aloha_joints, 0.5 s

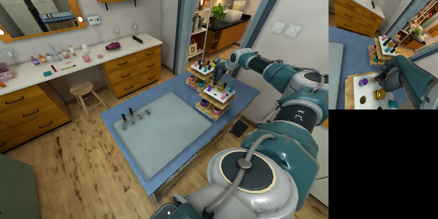R joints 63 93 -73 63 92 -43 8, 456 -736 245, 0 1 -100, 81 -58 -1, 11, tips 15 33 123, 24 57 124, 6 61 125, -10 42 56, -22 42 51. Torso joints 853. Base. Head -39 48. Camera 156 -58 712, 50 -42 -76, -63 -78 1
[1.093, 1.626, -1.281, 1.103, 1.611, -0.753, 0.133, 0.11, 0.015, 0.033, 0.123, 0.024, 0.057, 0.124, 0.006, 0.061, 0.125, -0.010, 0.042, 0.056, -0.022, 0.042, 0.051, 0.853, 0.000, 0.000, 0.000, -0.683, 0.837]

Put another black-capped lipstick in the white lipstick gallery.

[1.064, 1.619, -1.295, 1.097, 1.631, -0.713, 0.132, 0.00, 0.017, 0.051, 0.118, 0.022, 0.050, 0.122, 0.006, 0.051, 0.121, -0.011, 0.042, 0.056, -0.021, 0.041, 0.052, 0.853, 0.000, 0.000, 0.000, -0.683, 0.837]
